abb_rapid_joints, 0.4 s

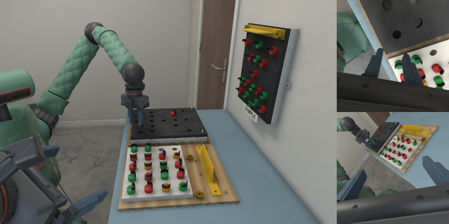R joints 64 101 -25 104 153 -77 -15, 493 -568 310, 43 81 -40, 73 -57 -37, 110. L joints 148 25 -120 114 -42 74 -57, 570 -3 119, 0 0 -100, 82 -57 0, 37. Torso joints 271. Base. Camera 617 -887 561, 9 91 -41, 99 -10 1
T_ROB_R: MoveAbsJ [64.3,100.8,-24.5,104.0,153.4,-77.1,-15.3], vmax, fine, tool0;
T_ROB_R: g_MoveTo 110.0;
T_ROB_L: MoveAbsJ [147.7,25.2,-119.7,113.9,-42.0,74.2,-56.9], vmax, fine, tool0;
T_ROB_L: g_MoveTo 37.2;
Set_torso [271.4];
Set_base [0.0,0.0,0.0];

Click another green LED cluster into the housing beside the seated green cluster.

T_ROB_R: MoveAbsJ [64.2,100.7,-24.3,104.0,153.3,-77.1,-15.1], vmax, fine, tool0;
T_ROB_L: MoveAbsJ [150.1,18.2,-121.6,111.8,-37.3,69.8,-39.5], vmax, fine, tool0;
Set_base [-0.1,-0.1,0.0];
